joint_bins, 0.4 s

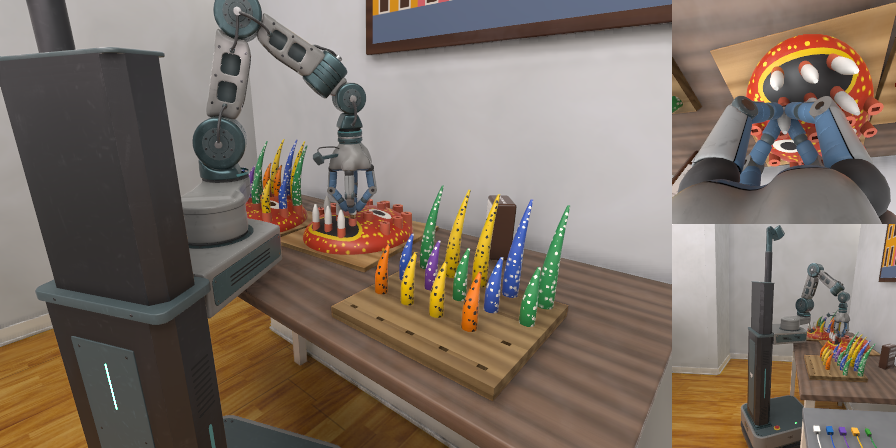R joints -24 84 7 127 -2 45 -71, 373 -190 921, 4 0 -100, 98 22 4, 12, tips 0 -15 157, 15 0 157, 0 17 156, -16 0 156. Torso joints 587. Base. Camera -567 -506 1203, 88 34 -32, 35 -94 -3

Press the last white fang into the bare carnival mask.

128 127 134 130 128 120 128 0 128 128 128 128 128 128 128 128 128 128 128 128 128 128 128 128
